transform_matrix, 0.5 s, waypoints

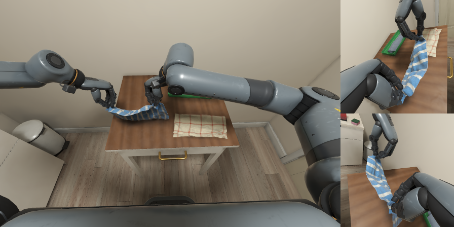R 485 49 1019, -22 3 -98, 73 67 -14, 0, tips 18 42 122, 24 58 125, 6 56 124, -13 52 121. L 491 240 1005, -20 -3 -98, -71 69 13, 0, tips 17 -41 121, 24 -55 124, 6 -55 123, -13 -52 121. Base. Head -2 54. Camera 123 -2 1440, 59 -2 -81, -3 -100 0
right matrix: -0.648 0.731 -0.215 0.485 0.744 0.668 0.030 0.049 0.166 -0.140 -0.976 1.019; gripper: 0.000; thumb: 0.018 0.042 0.122; index: 0.024 0.058 0.125; middle: 0.006 0.056 0.124; ring: -0.013 0.052 0.121
left matrix: -0.671 -0.713 -0.203 0.491 -0.723 0.690 -0.032 0.240 0.163 0.125 -0.979 1.005; gripper: 0.000; thumb: 0.017 -0.041 0.121; index: 0.024 -0.055 0.124; middle: 0.006 -0.055 0.123; ring: -0.013 -0.052 0.121
base: 0.000 0.000 0.000
head: -0.029 0.942

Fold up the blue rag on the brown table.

right matrix: -0.636 0.722 -0.271 0.446 0.744 0.668 0.033 0.048 0.205 -0.180 -0.962 1.057; thumb: 0.019 0.052 0.118; index: 0.023 0.049 0.121; middle: 0.006 0.053 0.123
left matrix: -0.661 -0.701 -0.269 0.448 -0.722 0.692 -0.029 0.239 0.206 0.175 -0.963 1.049; thumb: 0.019 -0.048 0.118; index: 0.024 -0.049 0.121; middle: 0.006 -0.053 0.122
head: -0.031 0.943
